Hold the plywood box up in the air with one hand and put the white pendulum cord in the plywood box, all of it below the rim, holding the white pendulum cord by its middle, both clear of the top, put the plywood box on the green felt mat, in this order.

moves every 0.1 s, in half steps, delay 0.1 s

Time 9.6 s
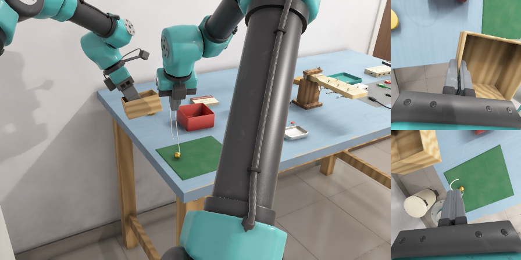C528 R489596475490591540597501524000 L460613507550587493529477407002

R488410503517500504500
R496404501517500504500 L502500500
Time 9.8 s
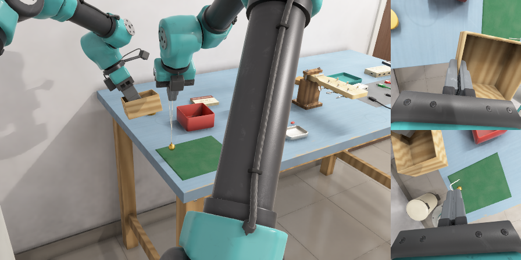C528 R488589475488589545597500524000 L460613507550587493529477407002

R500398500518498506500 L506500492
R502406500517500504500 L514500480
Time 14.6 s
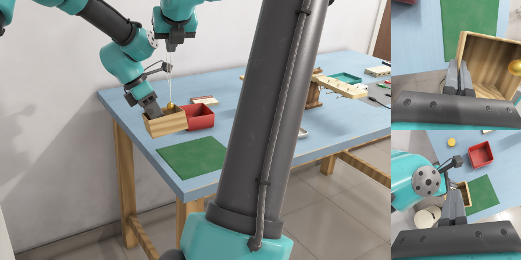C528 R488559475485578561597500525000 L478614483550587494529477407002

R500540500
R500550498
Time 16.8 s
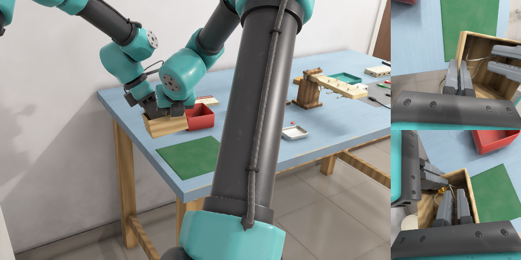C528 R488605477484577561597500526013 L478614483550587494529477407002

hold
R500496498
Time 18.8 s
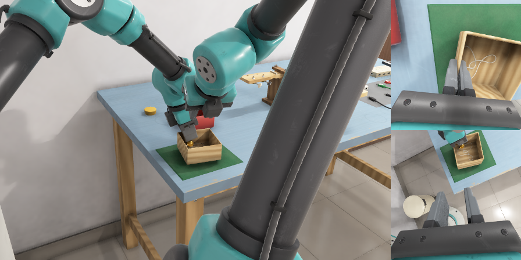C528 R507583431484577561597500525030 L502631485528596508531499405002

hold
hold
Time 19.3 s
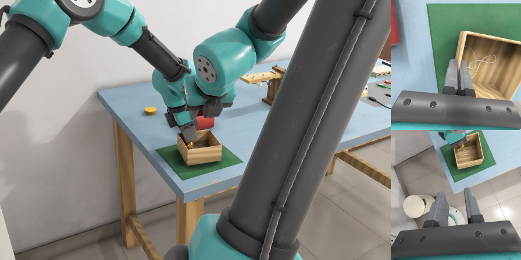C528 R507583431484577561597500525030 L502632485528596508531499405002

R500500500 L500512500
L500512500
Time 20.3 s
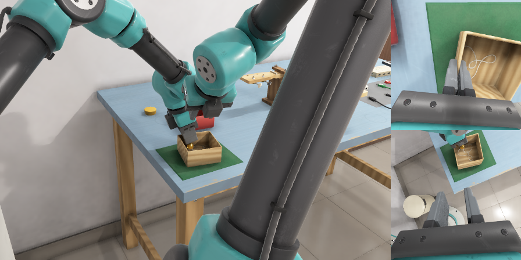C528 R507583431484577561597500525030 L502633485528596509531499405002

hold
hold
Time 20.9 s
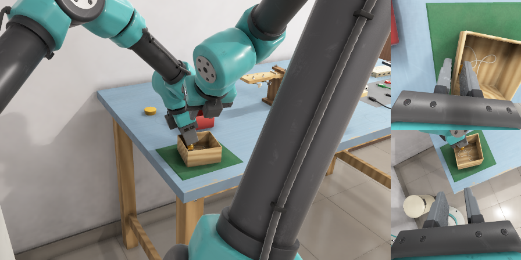C528 R507583431484577561597500525030 L502633485528596509531500405018

L496464499
L491450496500500500503
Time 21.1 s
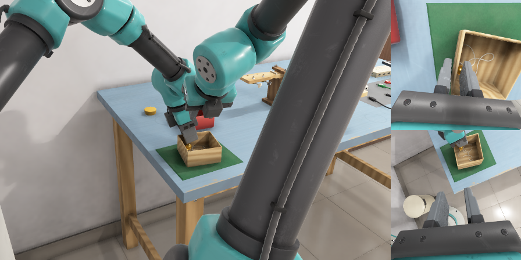C528 R507583431484577561597500525030 L502629485528596508531499405018

L483436488
L475426481500500500504
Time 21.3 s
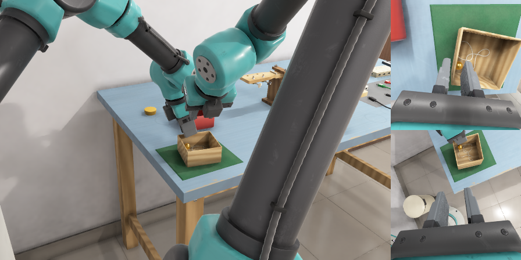C528 R507583431484577561597500525030 L500622483528596509531499405021

L465418471
L455418465498500500504
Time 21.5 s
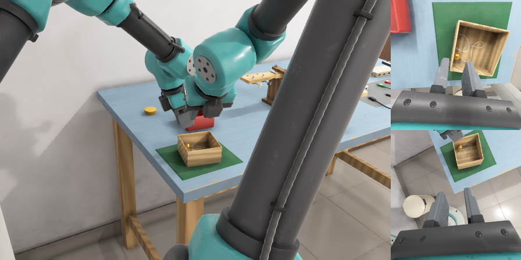C528 R507583431484577561597500525030 L496614480528596509531499405025

L455424465
L462440470
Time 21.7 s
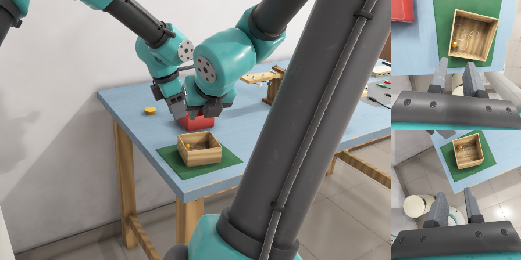C528 R507583431484577561597500525030 L491605477528596508531499405029

L475456479
L485474487
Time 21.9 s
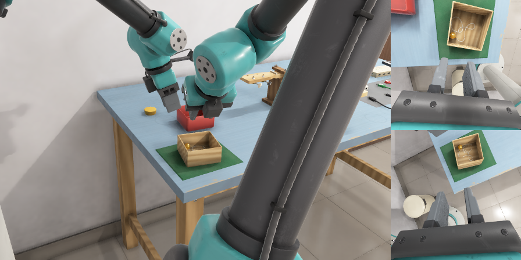C528 R507583431484577561597500525030 L488601474528596508531499405029

L492490494
hold
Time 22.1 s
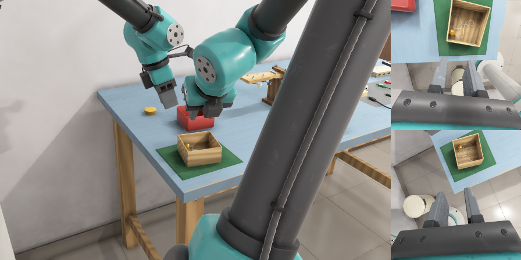C528 R507583431484577561597500525030 L487598473528596508531499405029

hold
hold
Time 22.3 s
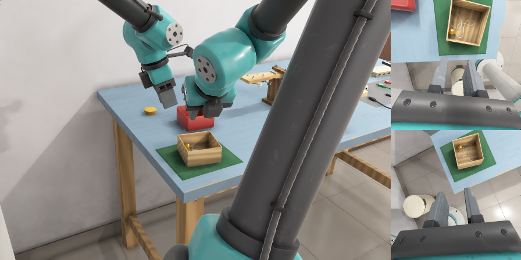C528 R507583431484577561597500525030 L487598473528596508531499405029

hold
hold
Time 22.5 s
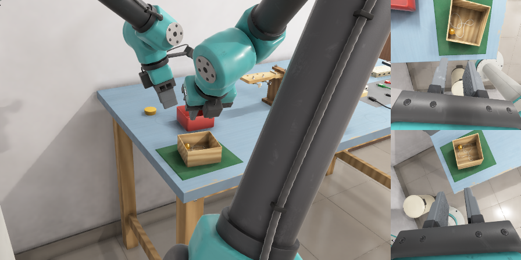C528 R507583431484577561597500525030 L487598473528596508531499405029

hold
hold
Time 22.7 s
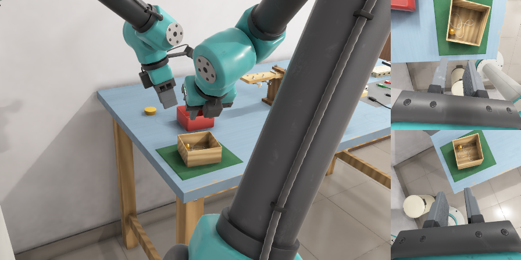C528 R507583431484577561597500525030 L487598473528596508531499405029

hold
hold
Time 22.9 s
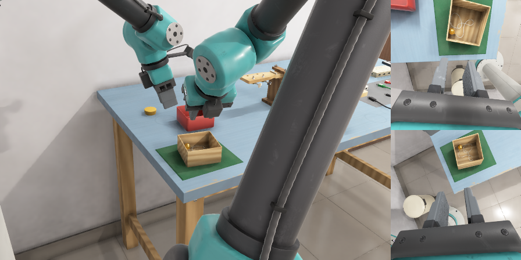C528 R507583431484577561597500525030 L487598473528596508531499405029

done
